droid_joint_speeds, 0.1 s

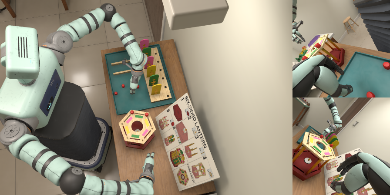R joints 103 45 -133 57 -135 -74 -89, 584 -162 200, -3 32 -95, 7 94 32, 25, tips 13 21 104, 18 58 105, 3 59 105. L joints 53 74 -65 108 125 -56 -37, 408 219 102, -6 -1 -100, -12 99 0, 18, tips 13 -18 105, 13 -61 105, 5 -36 62. Torso joints 268. Base. Camera 602 -368 1439, -7 38 -92, 97 23 2

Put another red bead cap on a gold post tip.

[-0.01, 0.00, 0.00, -0.02, 0.00, -0.01, 0.01, 0.69, 0.000, 0.000, 0.000, 0.000, 0.000, 0.000, 0.000, 0.000, 0.000, -0.42, 0.02, 0.05, -0.10, -0.20, 0.29, -0.53, 0.78, 0.000, 0.000, 0.000, 0.000, 0.000, 0.000, 0.000, 0.000, 0.000, 0.000, 0.000, 0.000, 0.00]
